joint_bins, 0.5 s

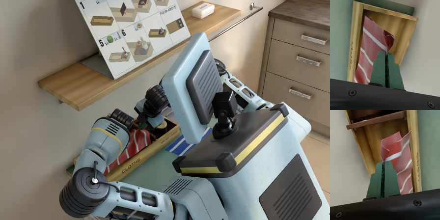R joints 148 6 -83 98 83 -97 1, 506 52 186, 49 1 -87, -87 0 -49, 2. L joints 4 132 54 124 98 -69 -21, 506 227 186, 49 1 -87, 87 1 49, 3. Torso joints 247. Base. Camera -293 716 1052, 56 -56 -61, -73 -69 -4

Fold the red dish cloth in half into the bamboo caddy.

122 127 121 106 112 139 107 1 110 136 127 105 114 140 120 1 128 128 128 128
